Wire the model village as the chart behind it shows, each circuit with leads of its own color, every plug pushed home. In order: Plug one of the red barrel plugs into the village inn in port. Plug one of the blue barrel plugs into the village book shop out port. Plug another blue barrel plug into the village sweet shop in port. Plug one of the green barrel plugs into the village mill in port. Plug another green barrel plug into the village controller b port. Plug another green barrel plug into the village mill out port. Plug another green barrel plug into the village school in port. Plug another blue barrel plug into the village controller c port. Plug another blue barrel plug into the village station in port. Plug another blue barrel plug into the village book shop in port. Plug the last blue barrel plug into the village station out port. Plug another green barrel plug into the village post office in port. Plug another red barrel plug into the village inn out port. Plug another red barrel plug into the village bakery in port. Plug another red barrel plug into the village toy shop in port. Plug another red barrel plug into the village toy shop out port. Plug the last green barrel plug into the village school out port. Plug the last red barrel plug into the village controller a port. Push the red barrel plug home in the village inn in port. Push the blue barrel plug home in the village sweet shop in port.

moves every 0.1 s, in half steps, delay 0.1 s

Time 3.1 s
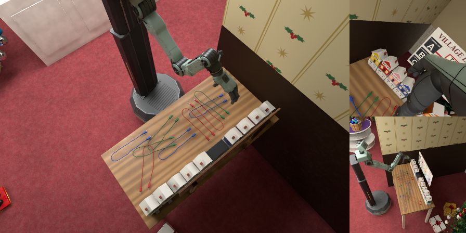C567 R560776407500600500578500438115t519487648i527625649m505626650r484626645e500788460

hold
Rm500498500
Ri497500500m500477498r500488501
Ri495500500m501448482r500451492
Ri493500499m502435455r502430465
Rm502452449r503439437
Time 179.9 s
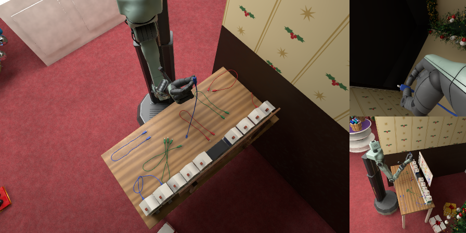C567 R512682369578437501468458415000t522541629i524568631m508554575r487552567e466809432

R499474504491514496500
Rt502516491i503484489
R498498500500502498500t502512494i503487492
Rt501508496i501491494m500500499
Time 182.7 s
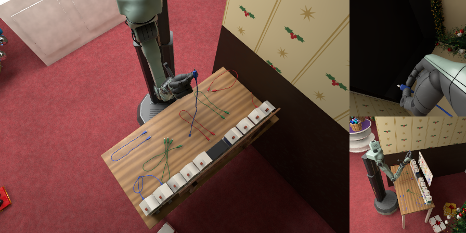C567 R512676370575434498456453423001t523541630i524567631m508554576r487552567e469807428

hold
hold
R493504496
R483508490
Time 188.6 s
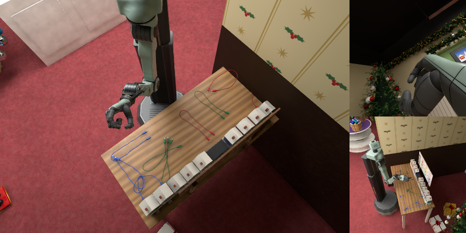C567 R434722334528504404432430477011t522535629i523577631m508552589r487548580e448813445

R500456500e500456500
R502448500e498456490
R502448500e498458490
R500458500e500460500
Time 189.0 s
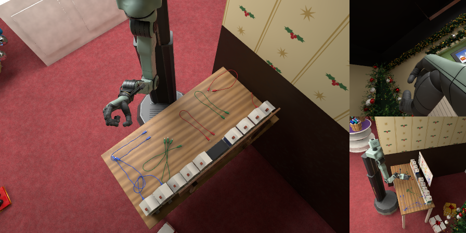C567 R434713334528504404432430477011t522535629i523577631m508552589r487548580e448804444

R498462500e501460504
R500466502e502460508
R500476500e504466516
Re502484510
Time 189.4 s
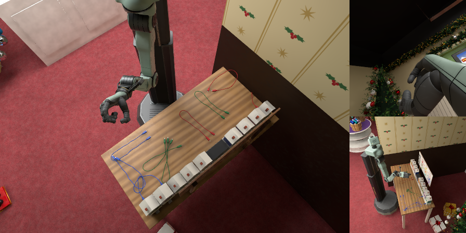C567 R434703334528504404432430477011t522535629i523577631m508552589r487548580e448793446

hold
R500500500
hold
hold
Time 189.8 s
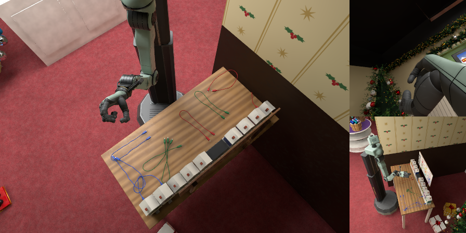C567 R434703334528504404432430477011t522535629i523577631m508552589r487548580e449793446

B501500498
B506500489
B514500474
R497502495 B520499463
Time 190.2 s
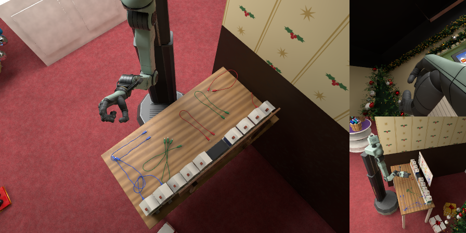C567 R432702334527504404432430478011t522535629i523577631m508552589r487548580e448793445

B524499457
B525499458
B522500463
B515500473
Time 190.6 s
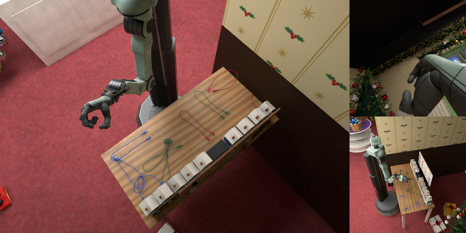C567 R411703327514504401429430487011t522535629i523577631m508552589r487548580e442793436

B507500485
R505498505
hold
R500498502
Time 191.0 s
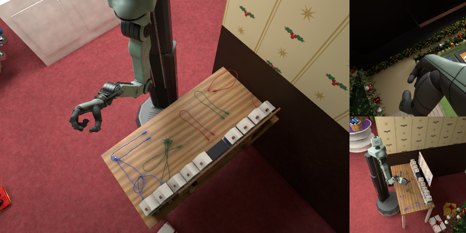C567 R403703325509504401429430491011t522535629i523577631m508552589r487548580e439793432

hold
hold
hold
hold
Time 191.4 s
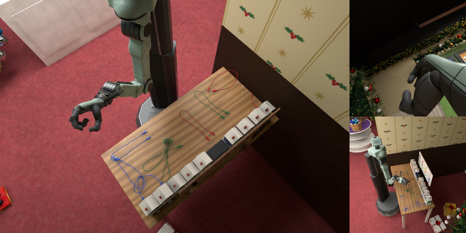C567 R403703326509504400429430491011t522535629i523577631m508552589r487548580e439793432

hold
hold
R504512501506494499500
R511528504511486495500
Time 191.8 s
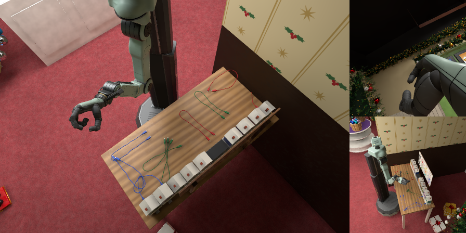C567 R403703326509504400429430491011t522535629i523577631m508552589r487548580e439793432

R520548506520478491500
R529566510529470491500
R538580512533462492500
R544590510537458493500
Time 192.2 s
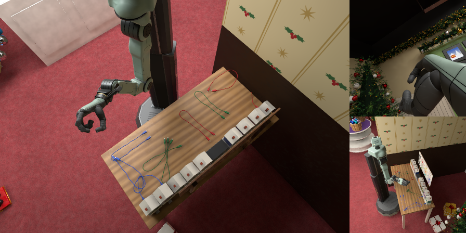C567 R409716328528520406429439465011t522535629i523577631m508552589r487548580e439794438

R545598510540458497500
R545600510539458501500
R547600509538460505500
R549600509537462510500
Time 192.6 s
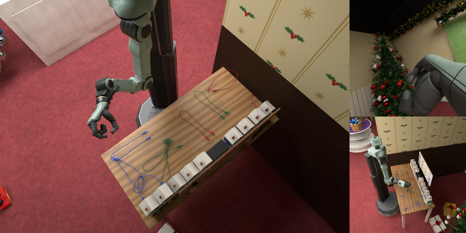C567 R419736330552540425441453434011t522535629i523577631m508552589r487548580e439794439

R549600509533464511500
R549600507529464512500
R551602508528466514500
R551602508526470516500
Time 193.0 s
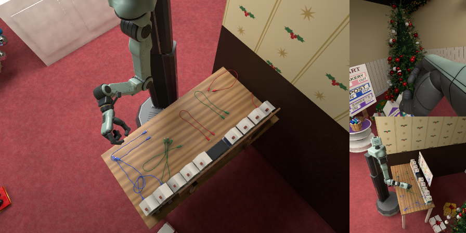C567 R431759334565560454466469411011t522535629i523577631m508552589r487548580e439794439

R551602508523474517500
R552600510520474516500
R554602512518476514500
R554602512514478515500
